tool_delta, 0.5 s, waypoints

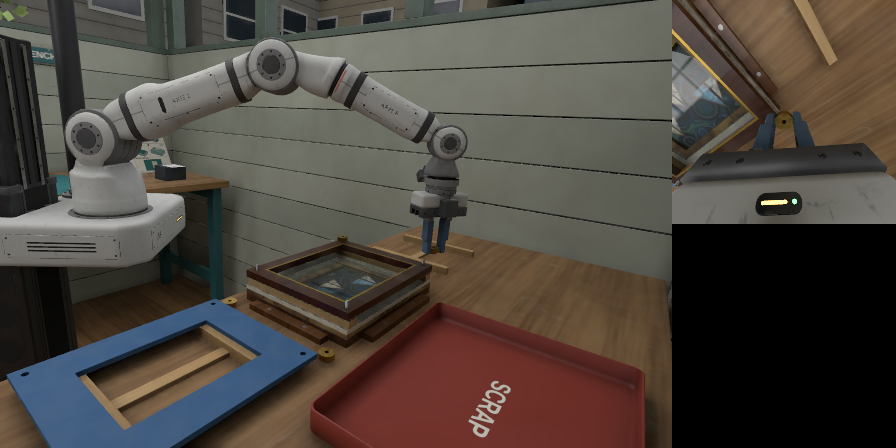R 226 253 797, 0 100 0, 95 0 32, 25. Base. Camera 351, 1 26 97, 100 -5 0

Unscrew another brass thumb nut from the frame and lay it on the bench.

R510524518500500592475 B500500500
